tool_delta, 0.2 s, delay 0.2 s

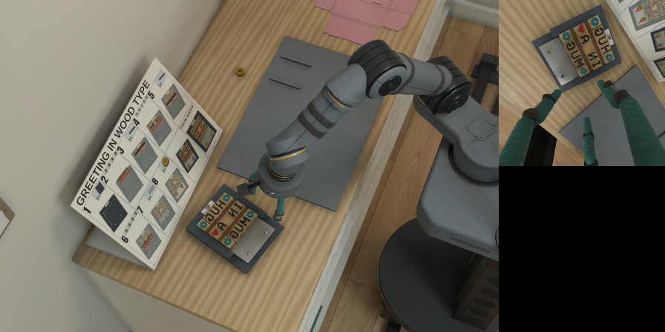R -42 1550 728, -14 99 10, -92 -16 37, 85. Base. Camera 1644, -6 88 47, 100 6 0

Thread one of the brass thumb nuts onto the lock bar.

R390489498504503409455
